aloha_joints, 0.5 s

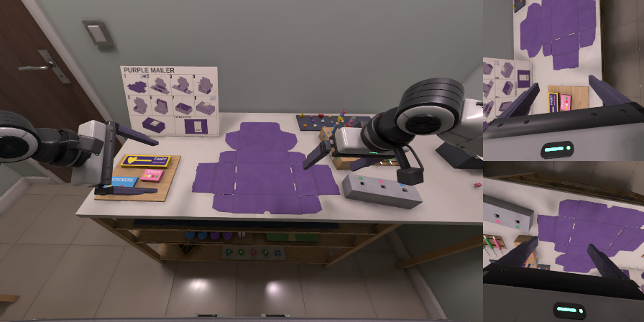R joints 70 62 -65 124 69 -87 59, 465 -251 955, 37 5 -93, 0 100 5, 128. L joints 24 67 -18 126 74 -72 132, 464 254 953, 46 -36 -81, -88 -10 -46, 128. Torso joints 359. Base. Head 0 48. Camera 149 0 1326, 67 0 -74, 0 -100 0
[0.413, 1.172, -0.316, 2.198, 1.292, -1.255, 2.309, 1.00, 1.228, 1.089, -1.135, 2.172, 1.208, -1.525, 1.032, 1.00, 0.359, 0.000, 0.000, 0.000, 0.001, 0.839]

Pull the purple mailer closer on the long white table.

[0.576, 0.868, -0.507, 2.060, 0.999, -1.334, 2.552, 0.70, 1.199, 1.033, -1.197, 1.997, 1.094, -1.405, 0.947, 0.69, 0.360, 0.000, 0.000, 0.000, -0.001, 0.838]
